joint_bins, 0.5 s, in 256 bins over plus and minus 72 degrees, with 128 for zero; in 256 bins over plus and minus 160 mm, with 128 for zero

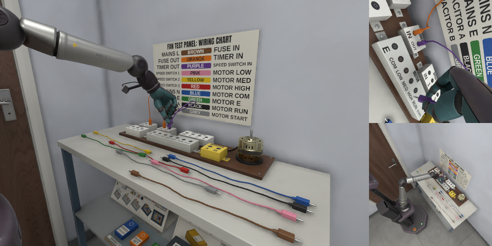R joints -29 31 -44 80 12 42 -34, 644 -58 124, -5 -49 -87, 96 23 -18, 0, tips 15 36 124, 16 58 125, 6 45 63, -10 43 56, -22 42 51. Torso joints 536. Base. Camera 107 -543 302, 77 59 -25, 60 -80 0

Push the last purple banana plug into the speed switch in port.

126 168 109 96 116 129 165 1 128 128 128 128 128 128 128 128 128 128 128 128 128 128 128 128 128 128 128
